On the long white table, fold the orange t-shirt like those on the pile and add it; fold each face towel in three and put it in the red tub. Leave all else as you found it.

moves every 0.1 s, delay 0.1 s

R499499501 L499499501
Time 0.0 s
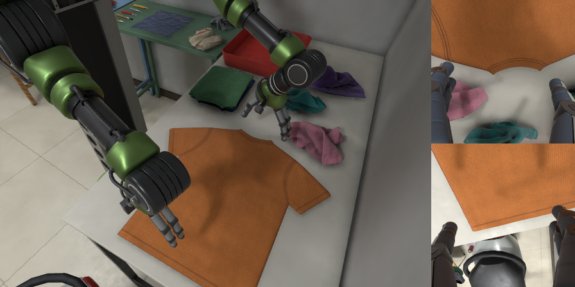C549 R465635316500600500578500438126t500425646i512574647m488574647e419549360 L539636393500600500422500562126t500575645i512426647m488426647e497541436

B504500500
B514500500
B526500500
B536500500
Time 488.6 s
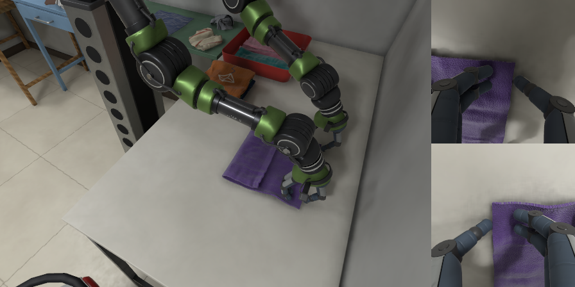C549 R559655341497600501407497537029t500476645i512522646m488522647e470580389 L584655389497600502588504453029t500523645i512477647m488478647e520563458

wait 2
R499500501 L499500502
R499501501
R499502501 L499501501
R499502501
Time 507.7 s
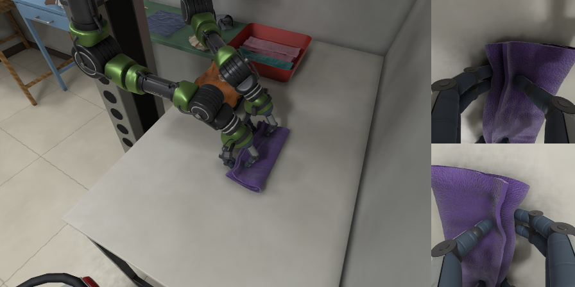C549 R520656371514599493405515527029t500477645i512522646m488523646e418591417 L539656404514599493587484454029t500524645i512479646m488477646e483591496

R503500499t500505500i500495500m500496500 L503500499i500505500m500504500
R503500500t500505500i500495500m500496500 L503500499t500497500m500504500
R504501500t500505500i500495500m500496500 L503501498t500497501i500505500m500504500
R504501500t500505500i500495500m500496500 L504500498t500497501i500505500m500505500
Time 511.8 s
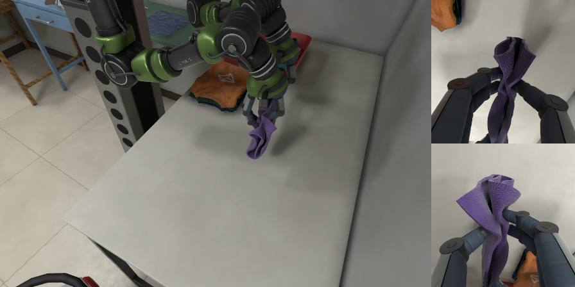C549 R529611371500600500401500514005t500486645i512507647m488510646e441591406 L543611407500600499594500466004t500515645i512494646m488493647e490587485

hold
hold
hold
hold
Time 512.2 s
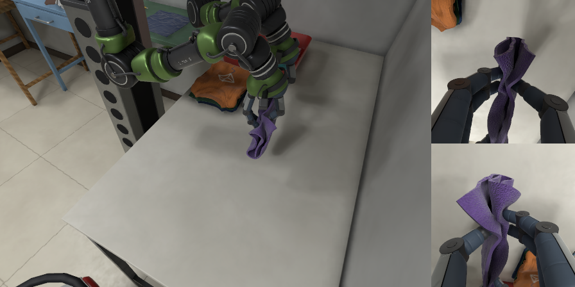C549 R529611371500600500401500514005t500486645i512507647m488510646e441591406 L543611407500600499594500466004t500515645i512494646m488493647e490587485

hold
hold
hold
hold
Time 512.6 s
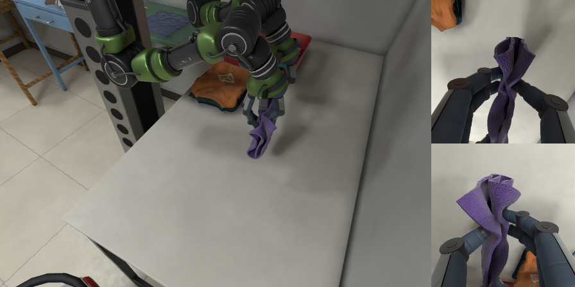C549 R529611371500600500401500514005t500486645i512507647m488510646e441591406 L543611407500600499594500466004t500515645i512494646m488493647e490587485

hold
hold
hold
hold
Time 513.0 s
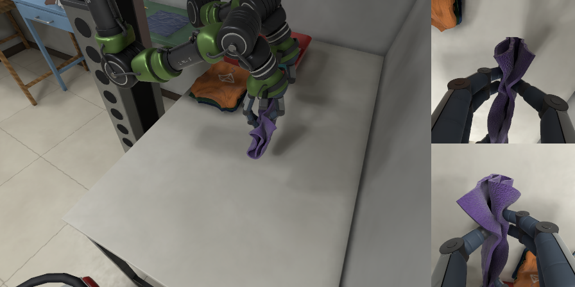C549 R529611371500600500401500514005t500486645i512507647m488510646e441591406 L543611407500600499594500466004t500515645i512494646m488493647e490587485

hold
hold
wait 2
B500500502
B500498512
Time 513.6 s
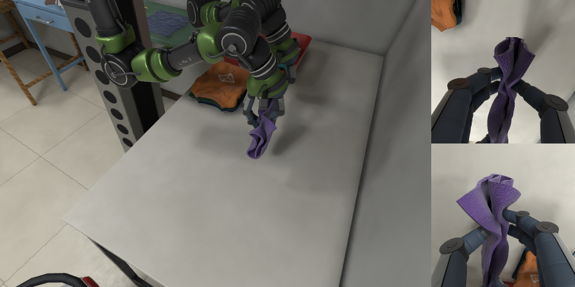C549 R529611371500600500401500514005t500486645i512507647m488510646e441591406 L543611407500600499594500466004t500515645i512494646m488493647e490587485

B501496530
B501493546
B501492553
B501493547
